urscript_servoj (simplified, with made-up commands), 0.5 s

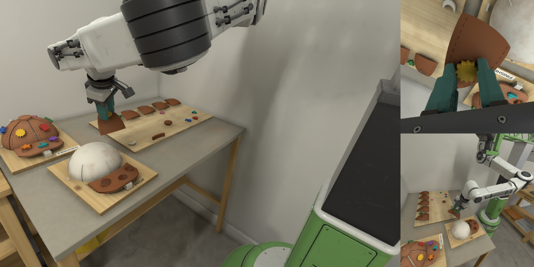R joints -111 79 108 112 -84 -56 -33, 633 258 1029, 36 -18 -92, -47 81 -34, 29. Torso joints 580. Base. Camera 16 553 1304, 53 -71 -47, -77 -63 8
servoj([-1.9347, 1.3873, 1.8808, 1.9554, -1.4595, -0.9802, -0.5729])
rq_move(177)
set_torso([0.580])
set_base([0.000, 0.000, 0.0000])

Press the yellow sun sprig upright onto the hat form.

servoj([-2.3284, 1.1871, 1.8874, 1.7599, -1.7779, -0.9743, 0.3057])
rq_move(255)
set_base([0.000, 0.000, 0.0005])
